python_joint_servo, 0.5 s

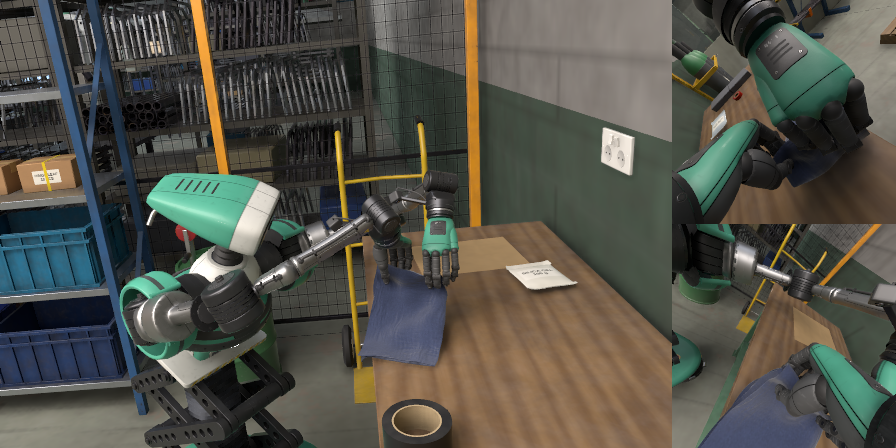R joints 132 1 -77 57 132 -86 -50, 510 149 119, -3 4 -100, -43 90 5, 3, tips 16 42 121, 21 61 125, 4 60 125, -13 57 122, -27 58 110. L joints 131 52 -79 83 117 -85 -27, 599 198 113, -2 1 -100, -44 90 1, 1, tips 18 -44 122, 21 -60 125, 4 -59 125, -13 -58 120, -28 -57 109. Torso joints 66. Camera 1200 -800 642, -62 72 -31, 77 63 -10
right.servo_j([2.298, 0.015, -1.350, 0.998, 2.298, -1.508, -0.880])
right.gripper.move(0.003)
right.move_thumb(0.016, 0.042, 0.121)
right.move_index(0.021, 0.061, 0.125)
right.move_middle(0.004, 0.060, 0.125)
right.move_ring(-0.013, 0.057, 0.122)
right.move_little(-0.027, 0.058, 0.110)
left.servo_j([2.292, 0.913, -1.373, 1.446, 2.034, -1.480, -0.466])
left.gripper.move(0.001)
left.move_thumb(0.018, -0.044, 0.122)
left.move_index(0.021, -0.060, 0.125)
left.move_middle(0.004, -0.059, 0.125)
left.move_ring(-0.013, -0.058, 0.120)
left.move_little(-0.028, -0.057, 0.109)
torso.move(0.066)

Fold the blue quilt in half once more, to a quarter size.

right.servo_j([2.299, -0.157, -1.509, 0.956, 2.336, -1.334, -0.886])
right.gripper.move(0.000)
right.move_thumb(0.017, 0.056, 0.115)
right.move_index(0.020, 0.049, 0.121)
right.move_middle(0.004, 0.053, 0.122)
right.move_ring(-0.012, 0.056, 0.122)
right.move_little(-0.028, 0.058, 0.109)
left.servo_j([2.172, 1.186, -1.374, 1.594, 2.078, -1.418, -0.634])
left.gripper.move(0.000)
left.move_thumb(0.018, -0.060, 0.114)
left.move_index(0.020, -0.047, 0.121)
left.move_middle(0.005, -0.054, 0.123)
left.move_ring(-0.013, -0.057, 0.120)
